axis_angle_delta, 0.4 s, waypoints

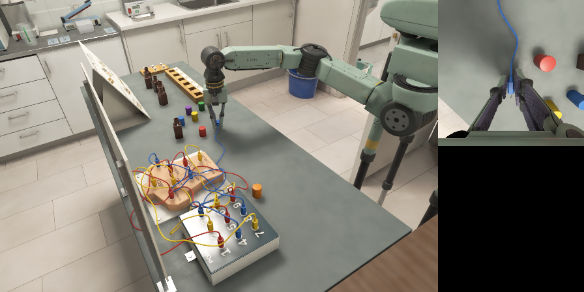R 628 -446 33, 1 1 -100, 87 -49 0, 13. Base. Camera 1035 372 611, -35 -71 -60, -87 49 -7

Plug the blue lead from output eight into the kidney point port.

position: 1.8 5.9 11.7; rotation: 0.65 -0.47 -0.60 22.5; gripper: 1.2
base: 0.0 0.0 0.0
